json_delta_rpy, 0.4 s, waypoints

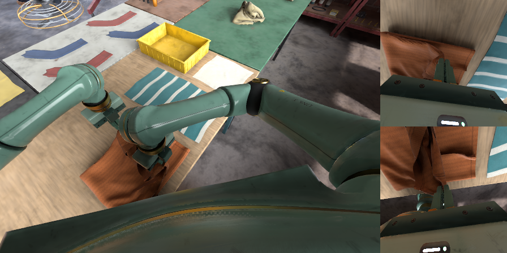R 275 51 930, -2 1 -100, 71 -70 -3, 4. L 436 196 927, -1 2 -100, 64 -76 -3, 2. Base. Camera 119 -13 1390, 48 -10 -87, -20 -98 0

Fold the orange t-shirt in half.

{"right": {"position": {"x": -3.6, "y": -10.2, "z": 0.1}, "rotation": {"roll": 2.2, "pitch": 4.3, "yaw": -9.8}, "grip": 0.06}, "left": {"position": {"x": 7.0, "y": -0.8, "z": -1.0}, "rotation": {"roll": 4.1, "pitch": 1.9, "yaw": 8.8}, "grip": 0.00}, "base": {"forward": 0.1, "left": -0.1, "turn_left": 0.0}}
